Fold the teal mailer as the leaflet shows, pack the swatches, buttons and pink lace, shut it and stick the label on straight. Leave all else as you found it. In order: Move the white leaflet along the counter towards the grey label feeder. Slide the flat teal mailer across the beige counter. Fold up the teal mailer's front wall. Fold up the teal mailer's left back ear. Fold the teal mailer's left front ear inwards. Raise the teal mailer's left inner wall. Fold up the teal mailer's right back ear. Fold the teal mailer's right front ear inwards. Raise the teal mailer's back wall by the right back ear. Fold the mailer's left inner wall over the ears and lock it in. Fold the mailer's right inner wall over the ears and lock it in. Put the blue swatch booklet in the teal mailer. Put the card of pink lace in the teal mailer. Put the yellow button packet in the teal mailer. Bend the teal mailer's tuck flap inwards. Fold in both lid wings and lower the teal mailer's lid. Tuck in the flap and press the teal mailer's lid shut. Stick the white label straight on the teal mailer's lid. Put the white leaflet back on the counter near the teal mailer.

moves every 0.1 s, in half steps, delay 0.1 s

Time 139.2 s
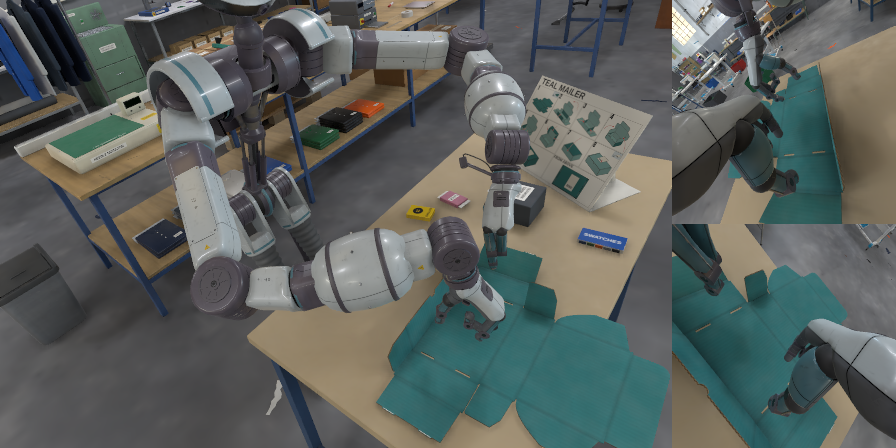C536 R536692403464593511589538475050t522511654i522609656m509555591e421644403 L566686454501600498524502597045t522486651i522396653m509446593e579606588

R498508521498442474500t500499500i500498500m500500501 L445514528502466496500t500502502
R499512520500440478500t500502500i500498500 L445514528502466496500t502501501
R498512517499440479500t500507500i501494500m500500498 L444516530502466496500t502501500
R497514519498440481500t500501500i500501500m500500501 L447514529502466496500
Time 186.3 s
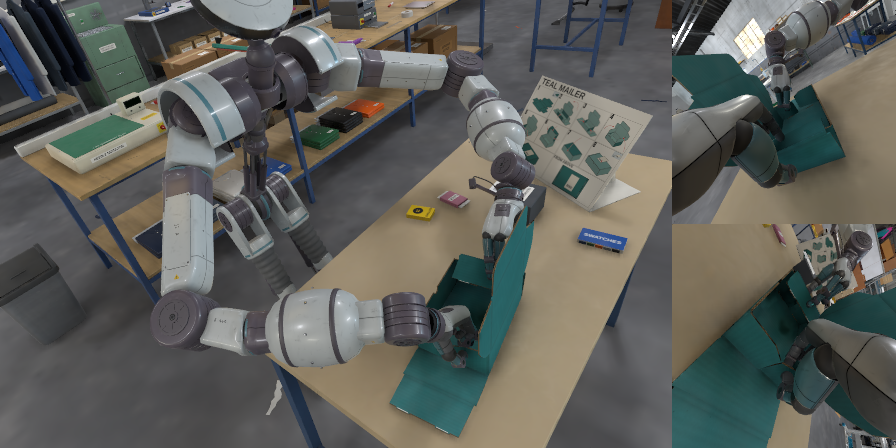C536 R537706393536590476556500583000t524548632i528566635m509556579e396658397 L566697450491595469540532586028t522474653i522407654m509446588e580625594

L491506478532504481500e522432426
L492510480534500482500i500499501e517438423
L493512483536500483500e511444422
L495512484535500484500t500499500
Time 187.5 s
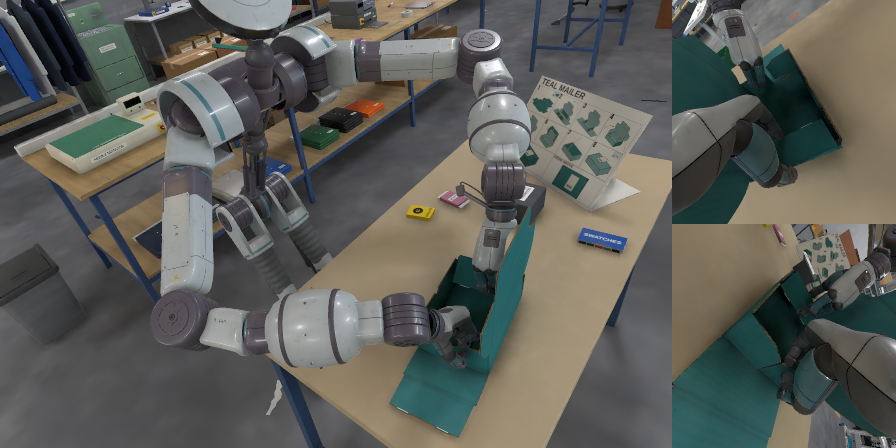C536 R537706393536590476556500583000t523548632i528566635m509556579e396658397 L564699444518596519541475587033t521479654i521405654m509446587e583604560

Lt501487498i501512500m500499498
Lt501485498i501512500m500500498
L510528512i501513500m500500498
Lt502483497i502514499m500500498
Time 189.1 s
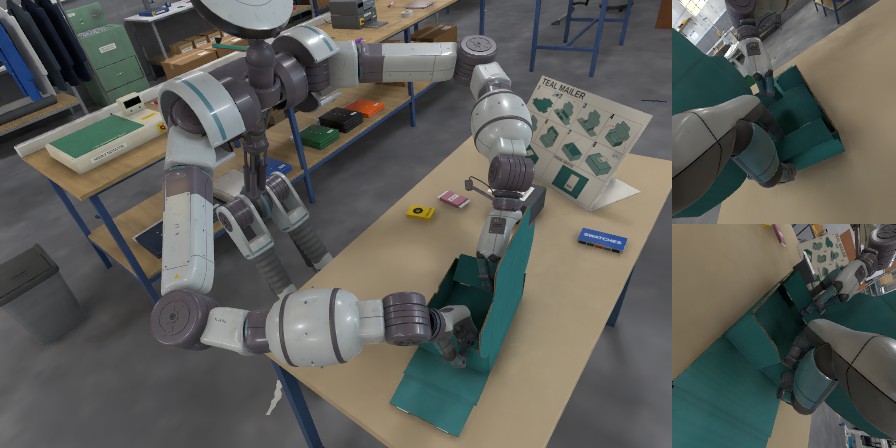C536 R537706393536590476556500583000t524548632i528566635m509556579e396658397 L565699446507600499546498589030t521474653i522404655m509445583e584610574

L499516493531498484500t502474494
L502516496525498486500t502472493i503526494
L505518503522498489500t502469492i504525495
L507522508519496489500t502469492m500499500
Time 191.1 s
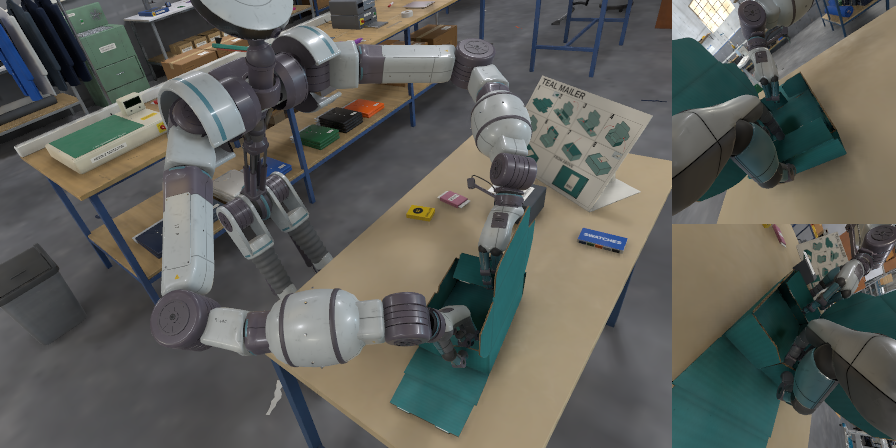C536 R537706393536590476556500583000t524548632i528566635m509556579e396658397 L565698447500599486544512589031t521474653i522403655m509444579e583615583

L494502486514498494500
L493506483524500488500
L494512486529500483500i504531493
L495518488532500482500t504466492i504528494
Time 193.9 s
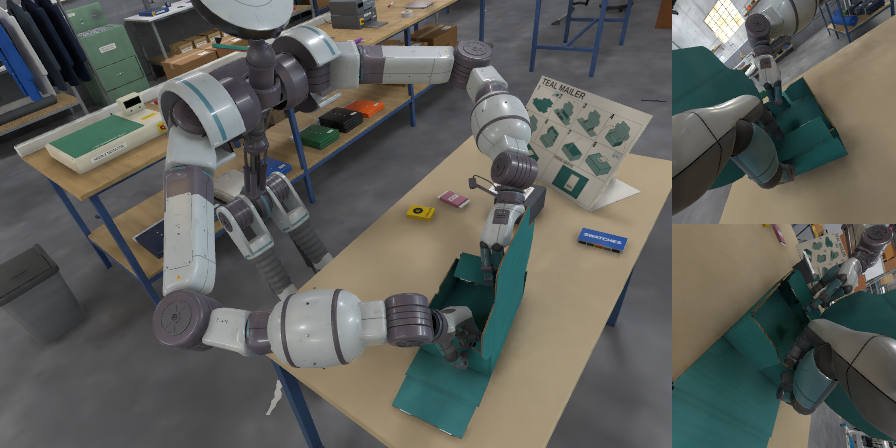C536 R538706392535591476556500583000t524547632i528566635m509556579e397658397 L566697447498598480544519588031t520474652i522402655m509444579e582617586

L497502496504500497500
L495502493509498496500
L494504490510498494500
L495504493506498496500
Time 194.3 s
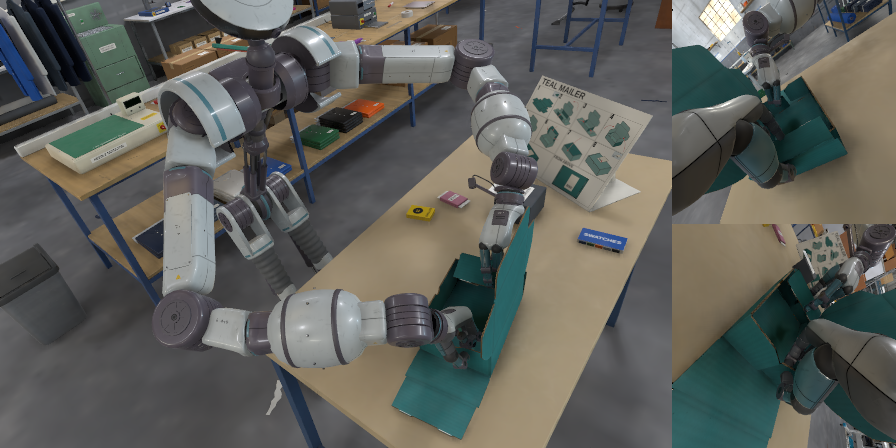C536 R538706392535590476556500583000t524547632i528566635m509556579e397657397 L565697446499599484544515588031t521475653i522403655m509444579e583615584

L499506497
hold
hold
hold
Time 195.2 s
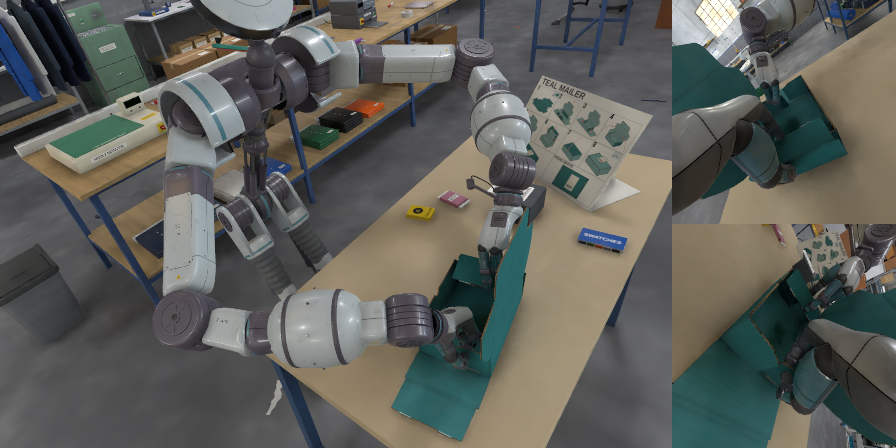C536 R538706392535591476556500583000t525547632i528566635m509556579e398657397 L565697445500599485544514589032t521476653i522404655m509444579e583615582

R502498501
Rt503517491
hold
hold
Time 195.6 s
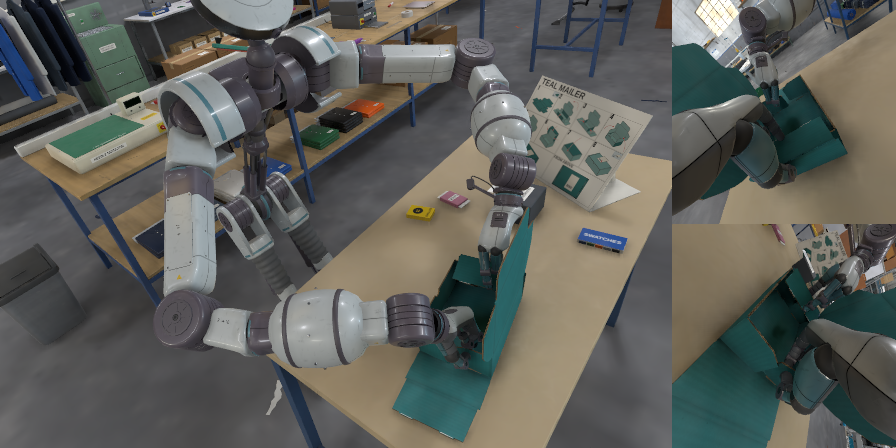C536 R539706392535590476556500583000t525547633i528566635m509556579e398657397 L565697445500599485544514589032t521476653i522404655m509444579e583614582

R500496500
R503494499
Lt502467491i504533492
hold
R499498502
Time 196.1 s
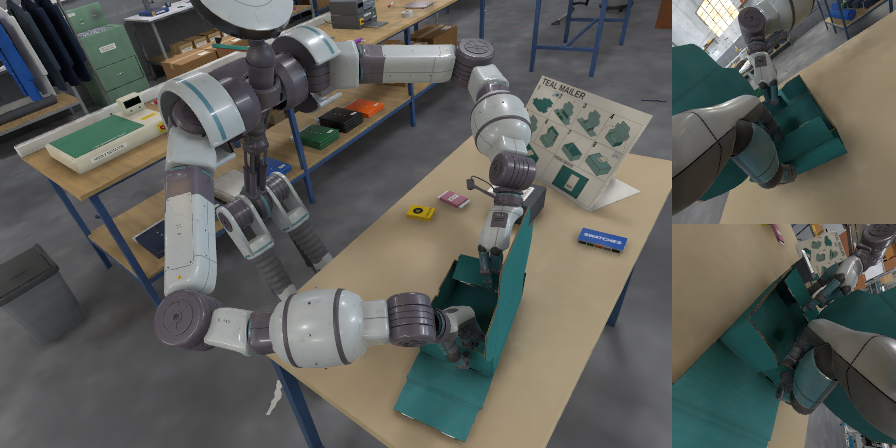C536 R539705392535590476556500583000t525547633i528566635m509556579e398657397 L565697445500599484544514589032t521476653i521403655m509444579e583615583

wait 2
R500496500501500503500
R501494498504500506500
R503494499504498506500
R503496499504498505500
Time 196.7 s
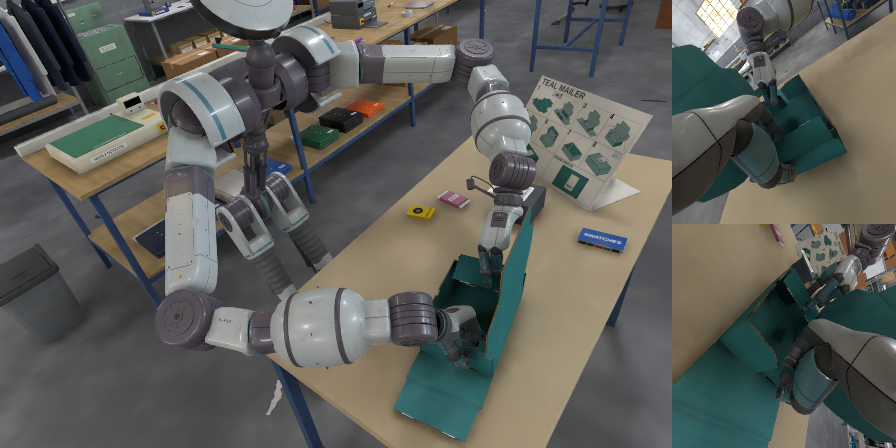C536 R539705391533592478556500583000t525547633i528566635m509556579e400656396 L565697445500599484544514589032t521476653i521403655m509444579e583615583

hold
L500502500506500496500
hold
hold
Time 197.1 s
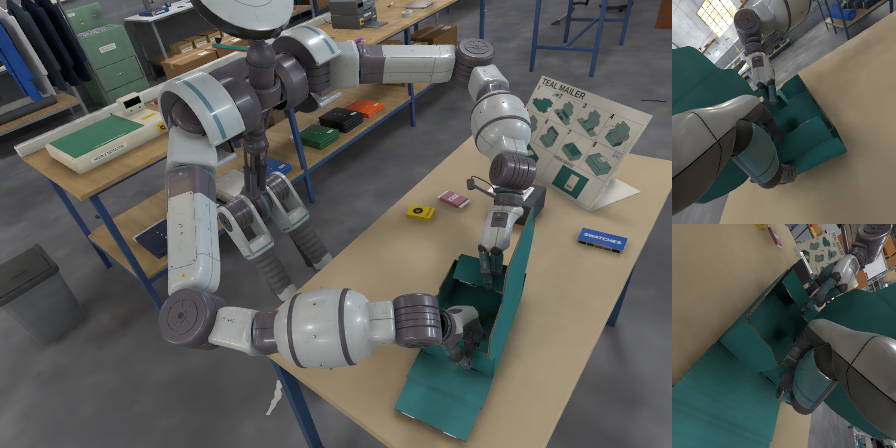C536 R539705391532593479556500583000t525547633i528566635m509556579e401656396 L565697445500599484544514589032t521476653i521403655m509444579e583614583

L500506500t500470492i505531493
L501506498503500499500t499473494i504528495
Lt499476495i504525496
R500498500499500502500 L501504498503500499500t499483497i503518498
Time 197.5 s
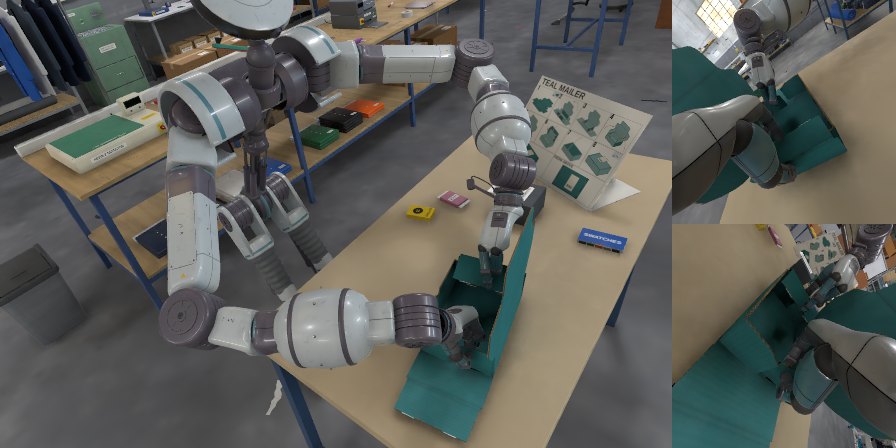C536 R539705391532593479556500583000t525547633i528566635m509556579e401656396 L565697445500599484544515588032t521476653i521404655m509444579e583615583

L501504498501500498500t500494499i501506500
R499498502500500500500 Lt500499500i500499500
R499500502 L499502497505500498500t501500500
L497502492509500496500t500501500i499497500e504480475
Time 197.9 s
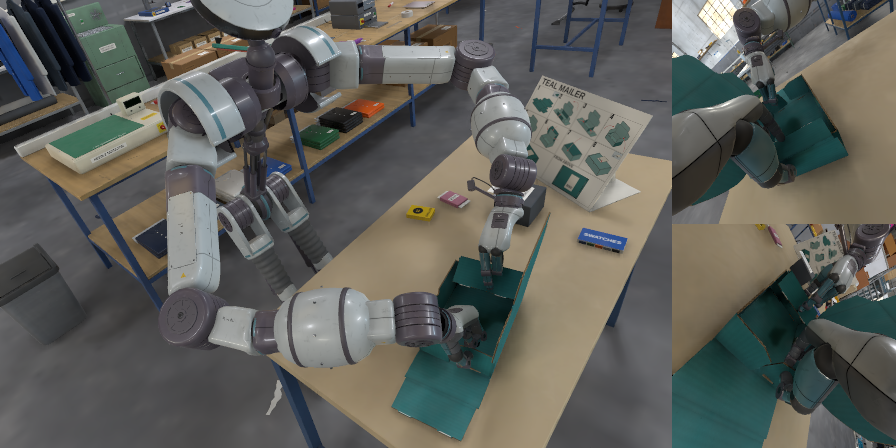C536 R539704391531593479556500583000t525547633i528566635m509556579e401656396 L565698445500599484544515588031t521476653i522406655m509444579e583615582

R500502500 L493504487516502490500
L490506484524502488500t501500500i500502500m500501514
L492508485530500486500t501498500
L493510487531498484500t501493499i501507499m500500509e498456420
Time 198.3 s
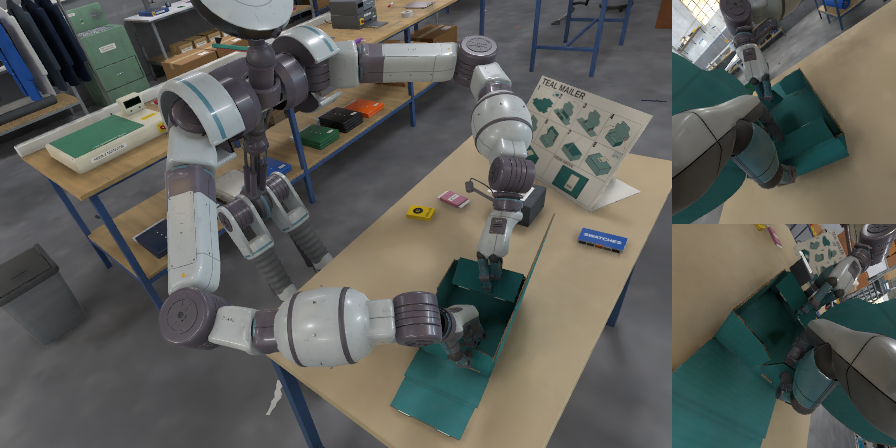C536 R539704391531593479556500583000t525547633i528566635m509556579e401656396 L564698443505600495545502589033t521477653i521404655m509445582e584610574

L494510490532498482500t501486498i502512498m500500497
L496510491532500482500t501482497i502514498m500500496
L496510494527500487500m500500496
L498510495522498489500t501481497i501509499m500500496
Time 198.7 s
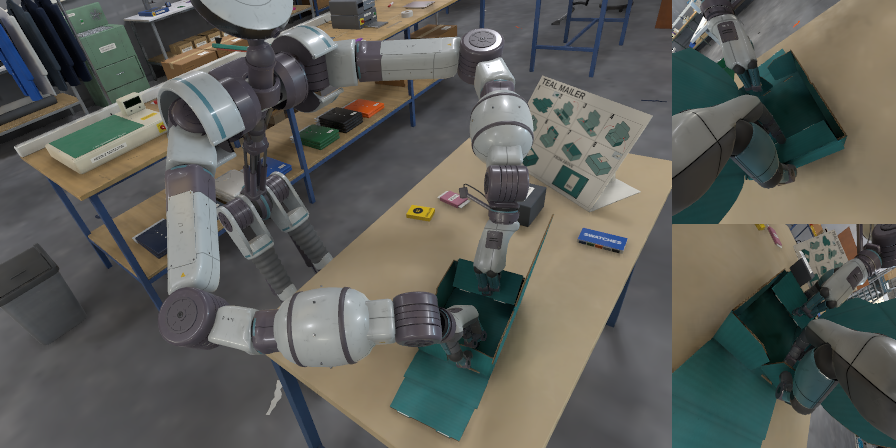C536 R539704391531593479556500583000t525547633i528566635m509556579e401656396 L564700442517597518543477587025t522475653i523414653m509446588e583602558

L499512497516498490500m500500496
L500514500513500493500m500500496
L500512500508500497500t501484497i501506499m500500496
Lt501487498i500504499m500500496
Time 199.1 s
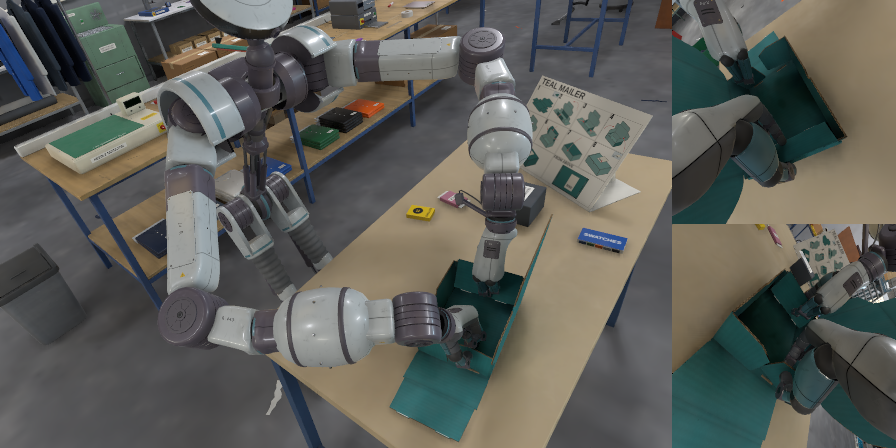C536 R539704391531593479556500583000t525547633i528566635m509556579e401656396 L564701442523592530540463584022t522473653i523416654m509446583e581600549

L500510500503500499500t501488498i500503499m500499497
Lt501489499i500501500
Lt501491499i500501500m500499499
R501502503497498496500t501517490
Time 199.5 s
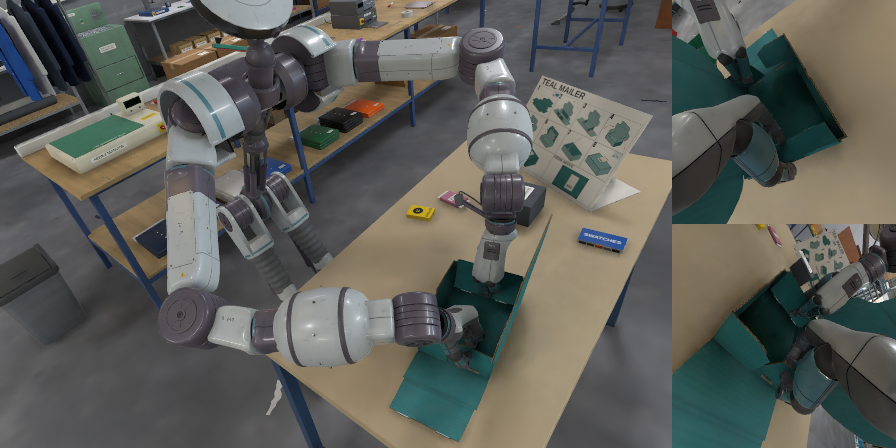C536 R539704391531593479556500583000t525547633i528566635m509556579e401656396 L564701442523592531540462583023t522473653i523416653m509445579e581600549

R498504504496498494500 L500510500500500500500t501487498i500502500
R495506504495500493500 L501510503493500505500t502483497i501506499
R496508507496500491500 L504510506484500510500t502479495i501510498e508514540
R496506507496498491500 L506508510477500513500t503471492i503518495e512520560
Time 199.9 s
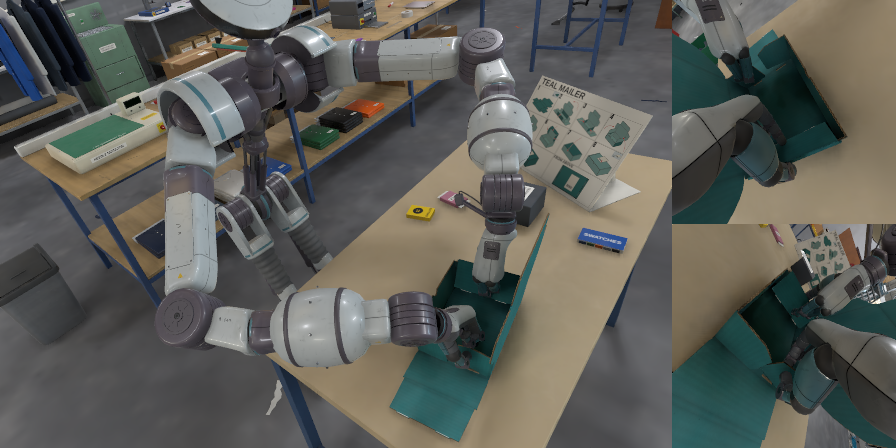C536 R539705391534591476556500583000t525547633i528566635m509556579e399657397 L564702442522593529540464584022t522473653i523417653m509444579e581600551

R497506505495498493500 L508508511471498517500t503471492i503520494e512532573
L507510513468498518500t503473492i503519494
L508510511468498518500t503470491i503521493
L508514511468498519500t503472492
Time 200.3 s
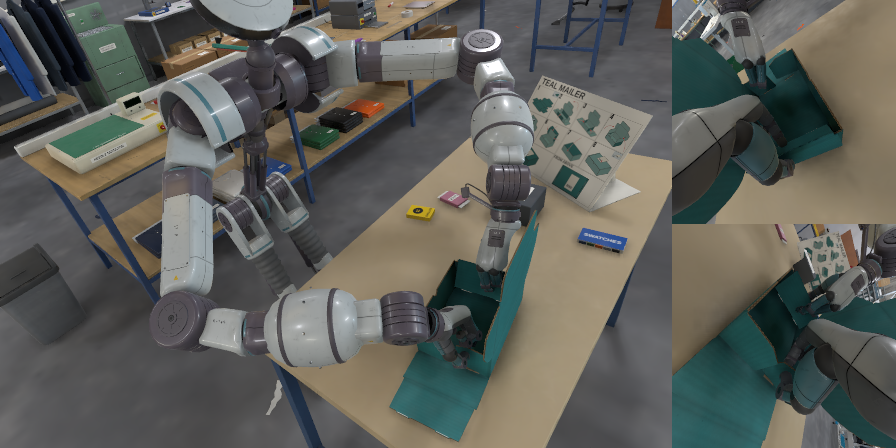C536 R538705392539588473556501583000t525547633i528566635m509556579e395658397 L565701444512599509542486589012t522465651i524422653m509444579e584605566

L508514511468498519500i503520493
L508518511471500517500i503521493
L507520508472500515500
L506522505474500516500t503479493i504522492e484564548
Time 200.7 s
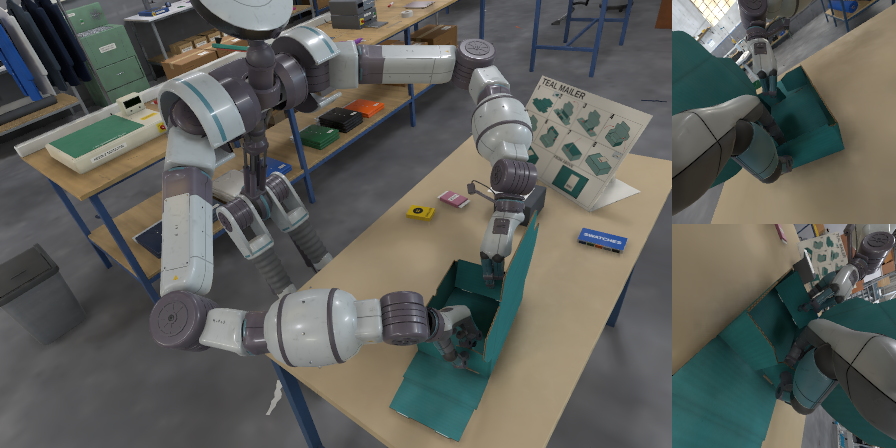C536 R538705392539588473556500583000t525547633i528566635m509556579e395658397 L566701446499599487542512590006t522459650i523421653m509444579e583616581

L506526505476500517500e481568542
L505528503477500515500e477572536
L505528503480502512500
L503534499487500507500
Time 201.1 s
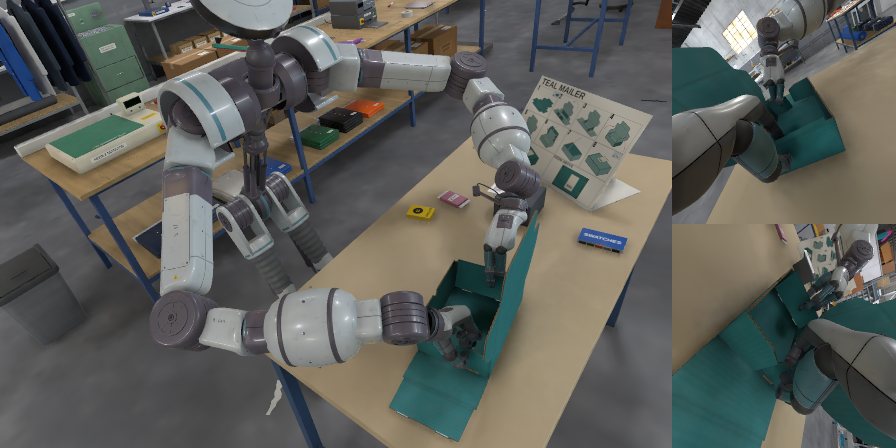C536 R538705392539588473556500583000t525547633i528566635m509556579e395658397 L567702447489595470540532586002t522454648i524419654m509444579e580628591

L502540496494500504500
L500544496t501487497i503526491
L499550493
hold
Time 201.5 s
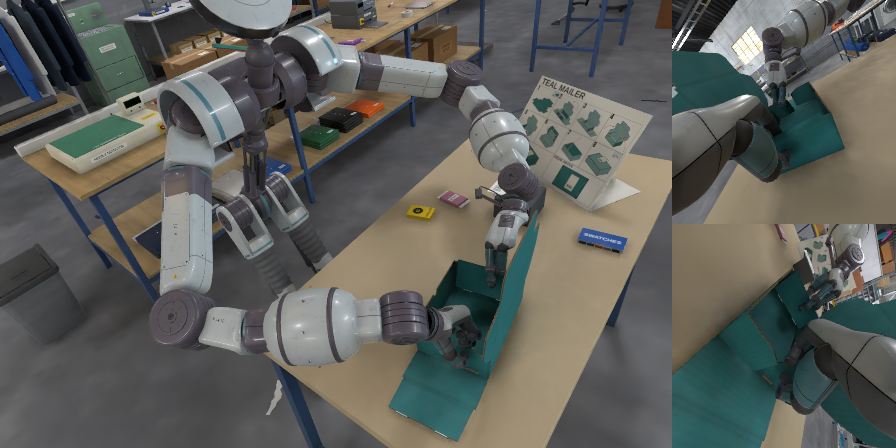C536 R538705392539588473556501583000t525547633i528566635m509556579e396658397 L567703448486592464540538583000t522450646i524416654m509444579e577634593

L499546493502498501500
L499540493
L499534493
L500528491
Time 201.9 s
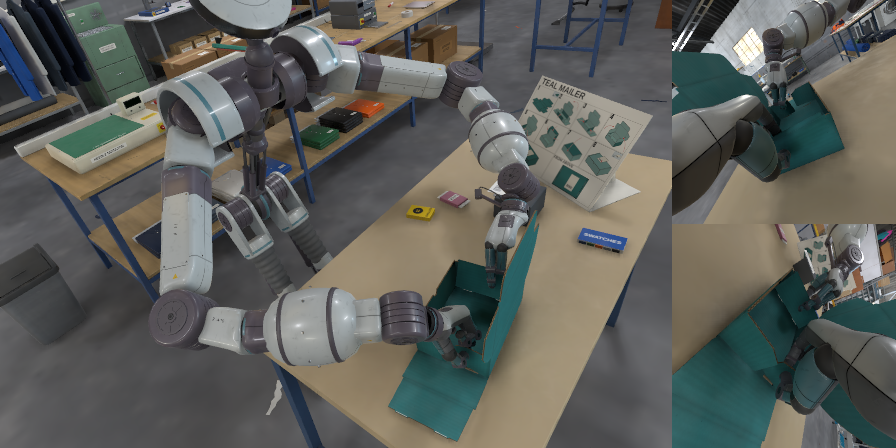C536 R538705392539588473556500583000t525547633i528566635m509556579e396658397 L567703448485592464540539583000t522450647i523417654m509444579e577634594

L500522491
L500516491
L500512491
hold
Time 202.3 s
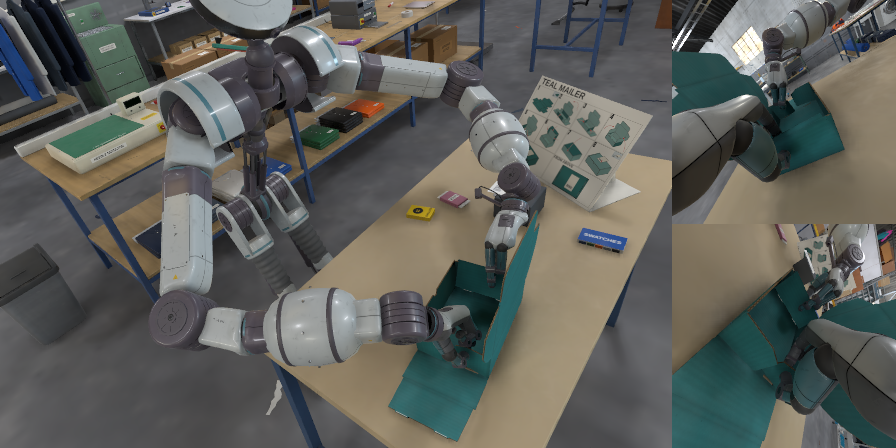C536 R538705392539588473556501583000t525547633i528566635m509556579e395658397 L567703447485593465540538583000t521451647i523417654m509444579e577634594

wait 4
L500516496
hold
hold
L500518496e500504496
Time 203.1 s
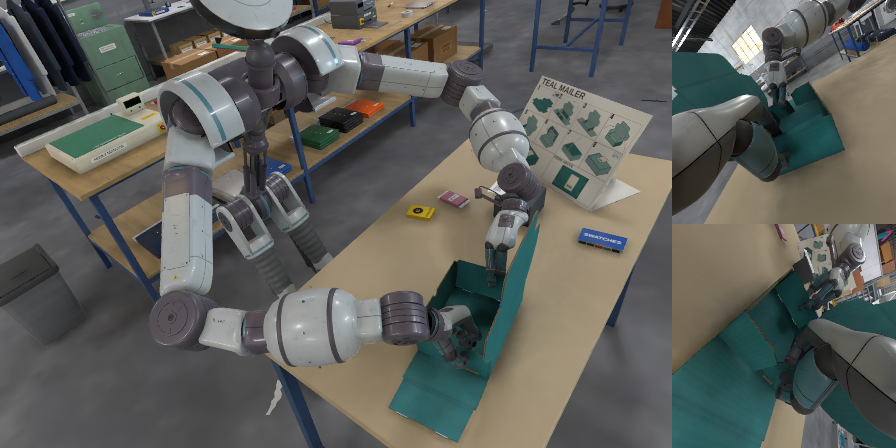C536 R538705392539588473556501583000t525547633i528566635m509556579e395658397 L567703447486593465540537584000t521451648i523418654m509444579e578633593

hold
hold
L500522496
L500530496
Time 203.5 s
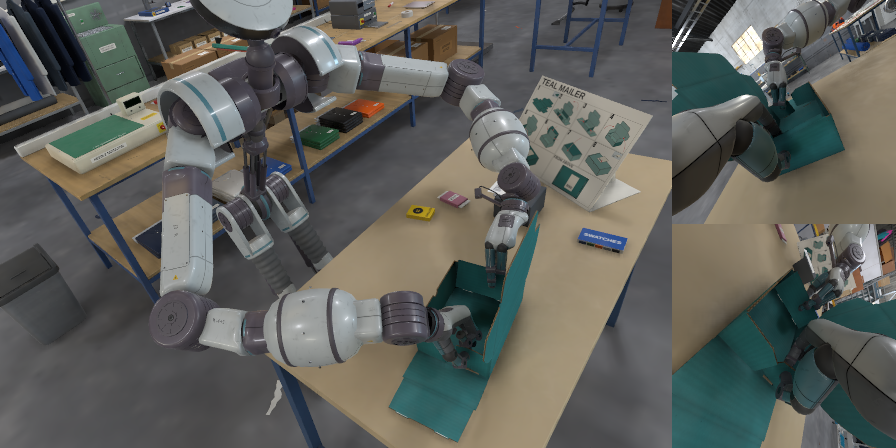C536 R538705392539588473556501583000t525547633i528566635m509556579e395658397 L567703447486593465540538584000t521451648i523418654m509444579e578632593

Rt500517490 L500536496
L501542494
L499548493
L499554493
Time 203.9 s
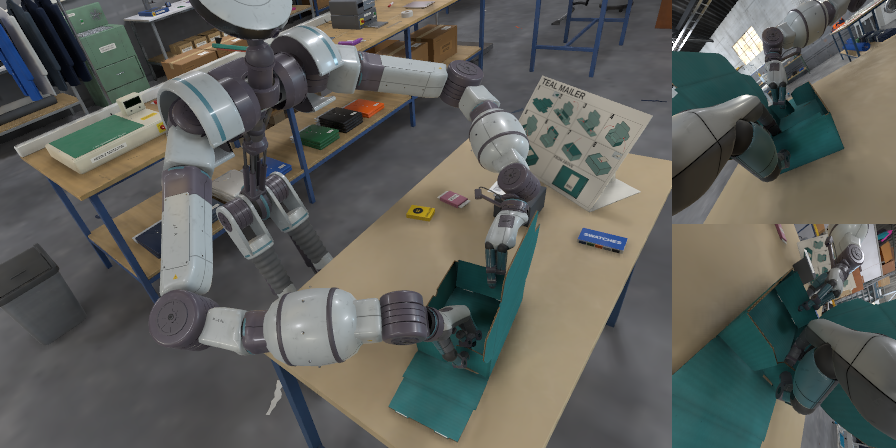C536 R538705392539588473556501583000t525547633i528566635m509556579e396658397 L567703447486592464540538583000t522450647i523417654m509444579e578634593

L499558493
hold
hold
hold
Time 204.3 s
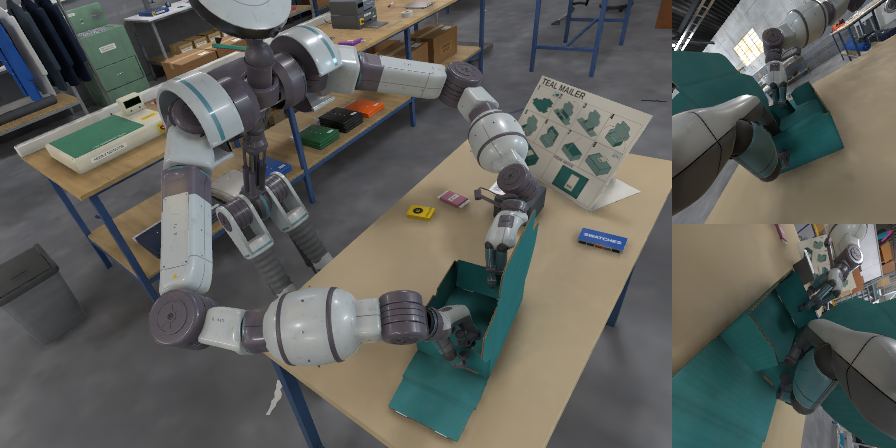C536 R538705392539588473556501583000t524547633i528566635m509556579e396658397 L567703447486592463540539583000t522449647i523417654m509443579e577635594

L499550493
L499544493
L499538493
L499530493
L499526493
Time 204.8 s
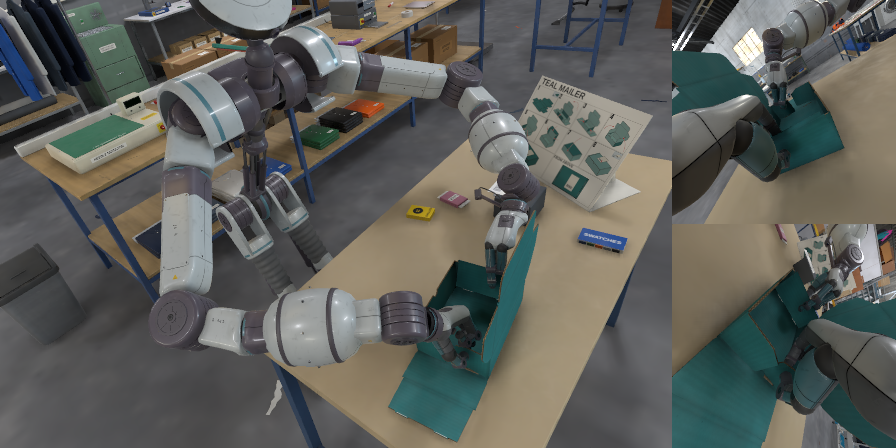C536 R538705392539588473556501583000t524547633i528566635m509556579e395658397 L567703447486592464540539583000t522450647i523418654m509444579e577634594

L499520493
L499516493e502498492
L499512493
L501512494
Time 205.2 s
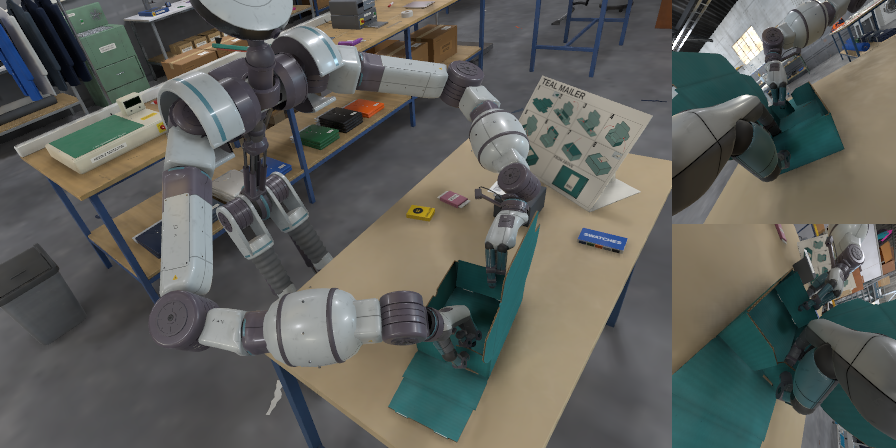C536 R538705392539588473556501583000t525547633i528566635m509556579e395658397 L567703447486593465540538584000t521450647i523418654m509444579e578633593

L500512496
hold
hold
L498510495504500497500
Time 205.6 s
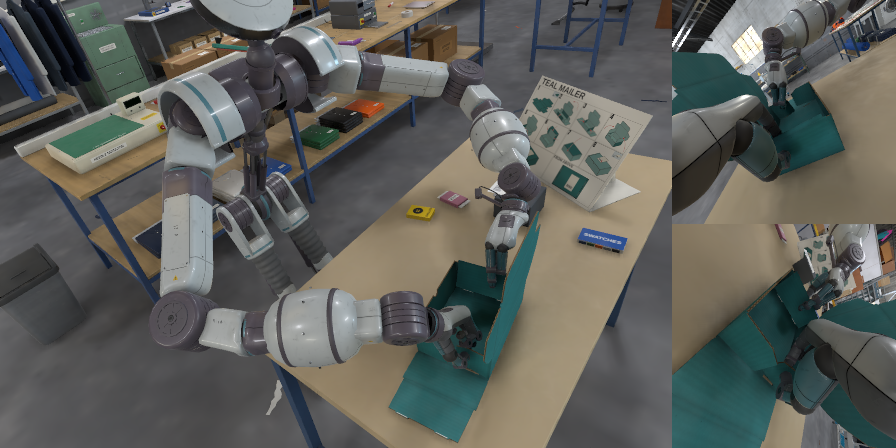C536 R538705392539588473556501583000t525547633i528566635m509556579e395658397 L567703447486593465540538584000t521451648i523419654m509444579e578632593

Rt499518489 L498506495509498496500
L496502494510498494500
L496500494510498494500
L498498495510500494500t503485495i504523492
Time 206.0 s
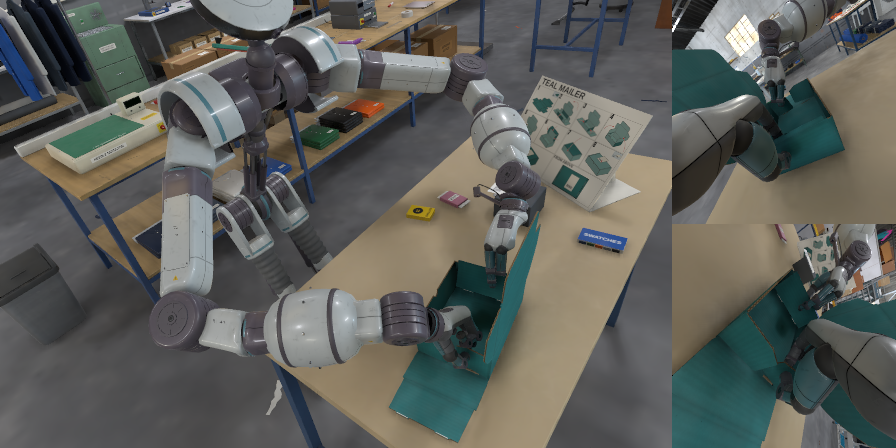C536 R538705392539588473556500583000t524547633i528566635m509556579e395658397 L567702447490595471541530586000t521453649i523420654m509444579e580628591

L498496495511500492500
L496494494514498491500i503520493
L495494493516498490500t502486495i503517494e511450465
L493496492523498487500t502488496i502513495e511440452
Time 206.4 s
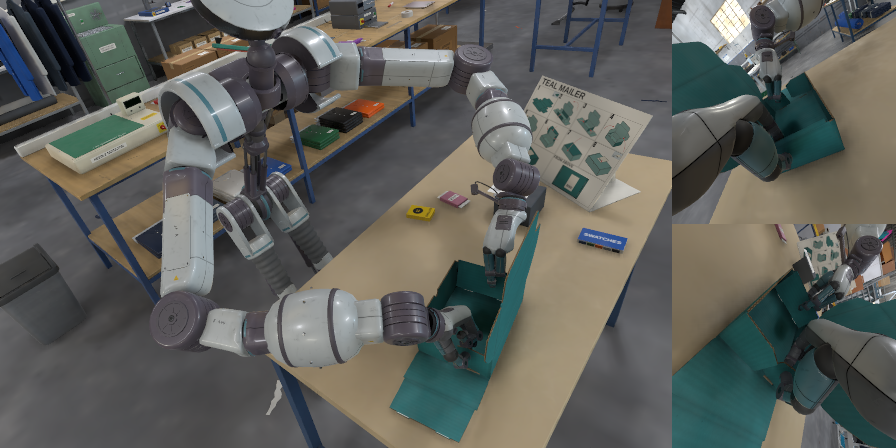C536 R538705392539588473556500583000t524547633i528566635m509556579e395658397 L567701446496598481541519589002t522455650i524422653m509444579e582620586

L494500490527498482500t502490497i502510497e510438437
L494502490530498482500t501491497i501507498e507442434
L494500490527498482500t501492498i500504499e503452434
L496504491521498486500t501494498i500501500e500468448
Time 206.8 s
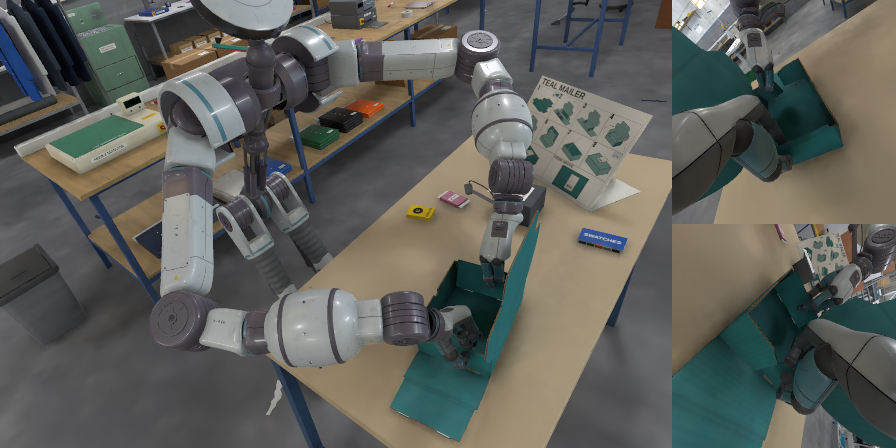C536 R538705392539588473556500583000t524547633i528566635m509556579e395658397 L566701445508600500541497591005t522459651i524423653m509444579e584608574

L496510494514498491500t501495498i500499500e498482461
L496518495509500496500t500497499i500499500
L496524495506500496500t500499500
L496530498t500499500
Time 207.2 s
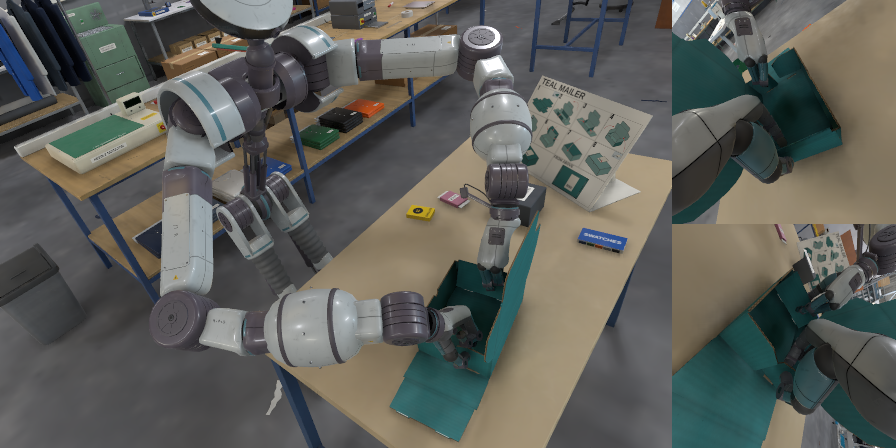C536 R538705392539588473556500583000t524547633i528566635m509556579e395658397 L566703444514599510540485591010t521463652i524422653m509444579e584603565

L496528498503500499500i500499500
L498520499503500499500i500500501
Li500501500
Lt501495499i500501500
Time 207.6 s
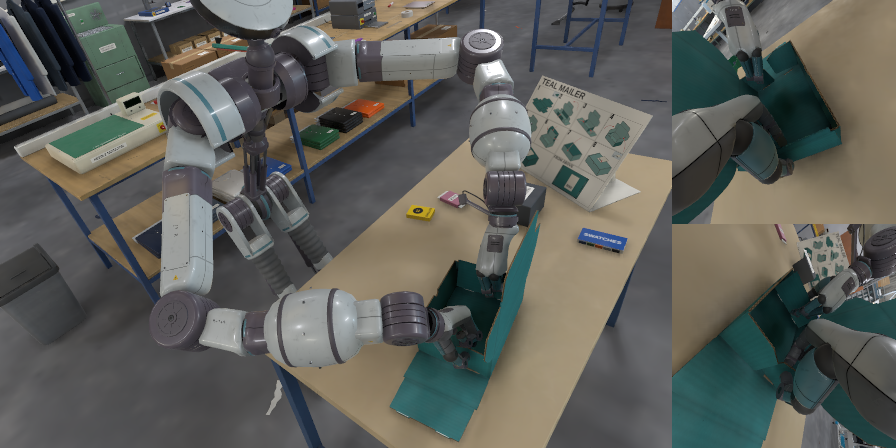C536 R538705392539588473556500583000t524547633i528566635m509556579e395658397 L565706444515598511539484590013t521465652i524421653m509444579e583604563

Lt502494498
Lt501497500i499497501m500501514
L501506503499500502500t501490498i500505499m500502511
Lt502482496i502514497m500500505
L503506504497500501500t503472491i504525491m500500496
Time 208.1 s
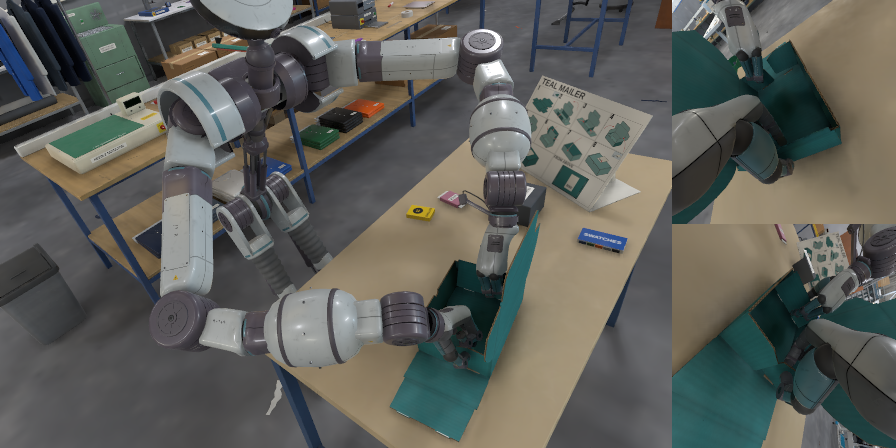C536 R538705392539588474556500583000t524547633i528566635m509556579e395658397 L566706444515598511539484591011t521464652i523420653m509446589e583604563

L503504504496500503500t503471490i504524491
L502504505496500503500t504470490i504521492m500500496
L501504503496500503500i503518493
L501504503495500504500m500500496
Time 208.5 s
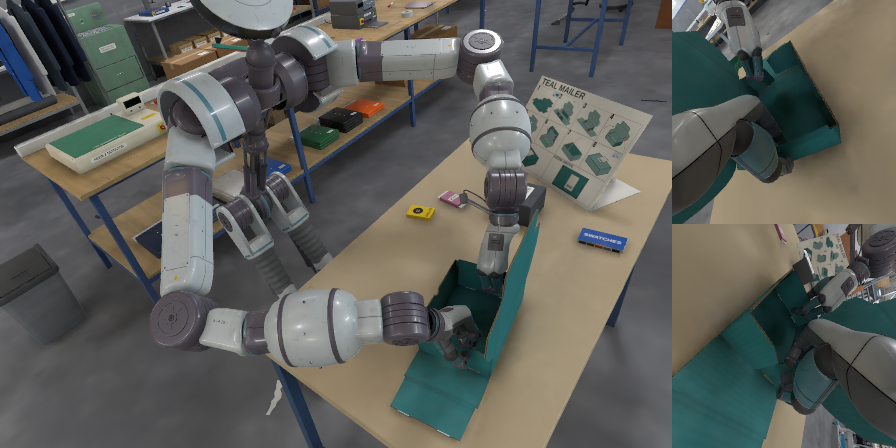C536 R538705392539588474556500583000t524547633i528566635m509556579e395658397 L566706445515598510540485591007t521462652i525427652m509444586e583605565

L501504503m500500496
L502504505494500504500
Lm500500497
L504506506494500504500
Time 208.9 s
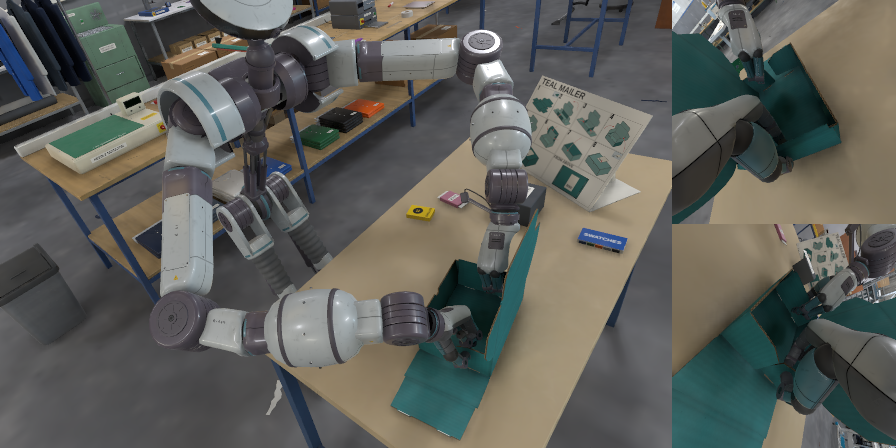C536 R538705392539588474556500583000t524547633i528566635m509556579e395658397 L566706445513599508540487591007t521462652i524427652m509442584e584605566

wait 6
L504506502
L504504502
hold
L504504502i503517494
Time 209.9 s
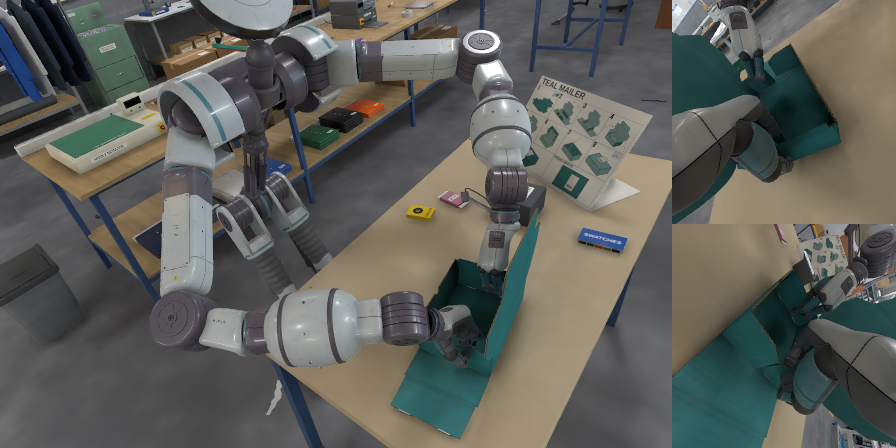C536 R538705392539588474556500583000t523547633i528566635m509556579e395658397 L566706446513599507541488591007t521461652i524427652m509440584e584606568

L505504503t504472490
Lt503475492i502514495
Lt503479494i501510497
L504502502495500504500t503483495i501506498
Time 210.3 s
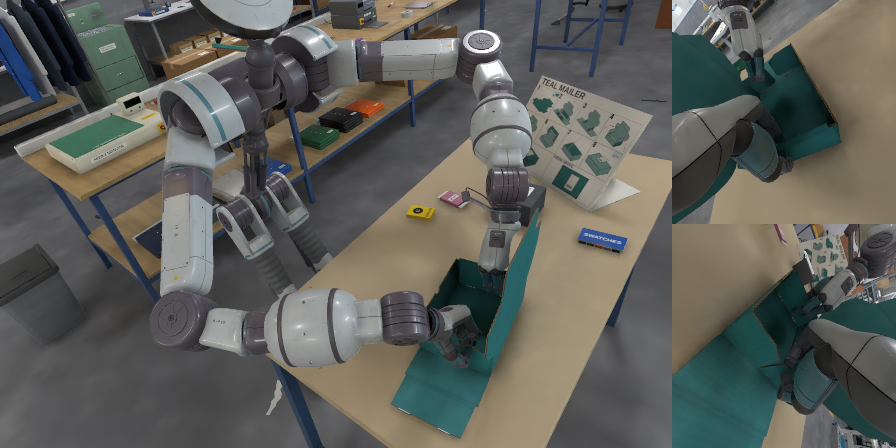C536 R538705392539588474556500583000t523547633i528566635m509556579e395658397 L567706446513599507541488591007t521461652i524427652m509440584e584606568

L505496503493500505500t503486496i501504499
L504488505490500506500t502487497i500503499
L503478504486500509500t502488497i500503499
L502470505483500511500i500503499
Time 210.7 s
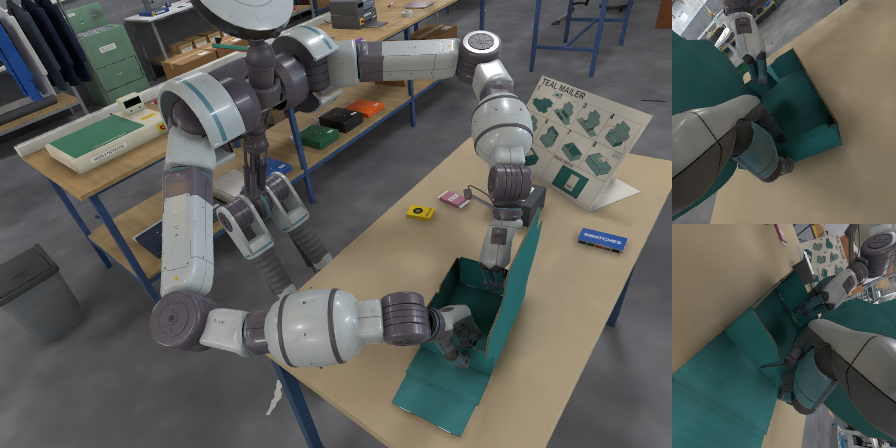C536 R539705392539588474555500583000t523547633i528566635m509556579e395658397 L567704446511599503542493591011t521464653i524426653m509440584e584607570

L504480506478500516500i500503499e499522554
L505492507473500518500i500502499
L505502507470500518500t502484496i501506499m500502498
L505506507469502520500
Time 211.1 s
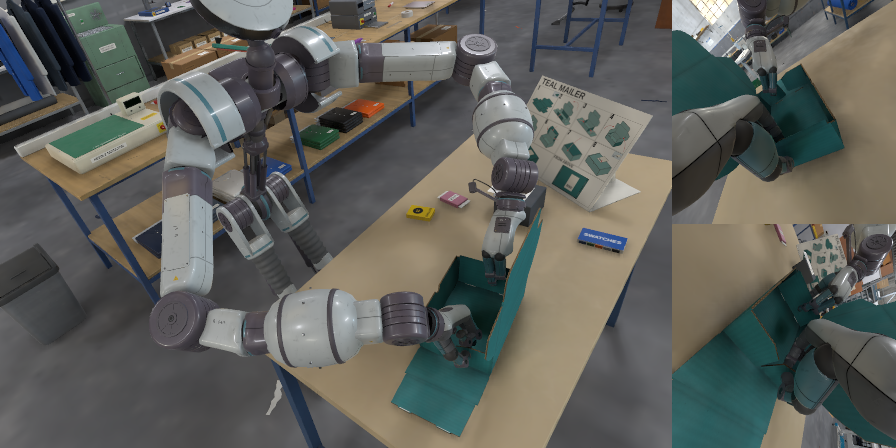C536 R538705392539588474555500583000t522547633i528566635m509556579e395658397 L567701447500599488542511590008t522461653i524424653m509442581e584611580

Rt501517489i503485491 L505510507469502520500t501487497m500502498
L504510505473502518500t501489497i501506498
L504510502480500512500t500492498i500503499m500502498
L502512501489500508500t501495499i500501499
